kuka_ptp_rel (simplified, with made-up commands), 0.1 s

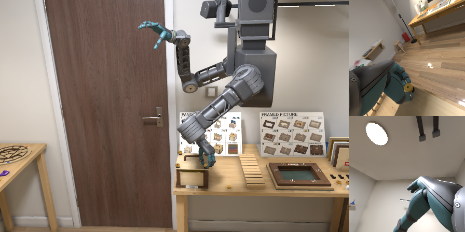R joints 61 7 -34 119 19 -56 50, 503 91 834, 53 77 -34, 48 6 88, 96, tips 15 -12 123, 21 106 124, 4 106 125, -13 107 122. L joints 55 24 -105 106 78 -95 -127, 226 96 149, 1 -1 -100, 80 -60 2, 23, tips 15 -28 124, 24 -66 125, 7 -66 125, -10 -43 55. Torso joints 655. Base. Camera 210 1598 992, 11 -93 -35, -99 -11 -3

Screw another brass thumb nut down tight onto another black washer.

R: PTP_REL {A1 0.07, A2 -0.04, A3 0.01, A4 -0.05, A5 0.01, A6 -0.03, A7 0.01}
L: PTP_REL {A1 -1.76, A2 3.70, A3 2.70, A4 1.03, A5 1.54, A6 4.76, A7 6.72}
L: GRIP(25.6)
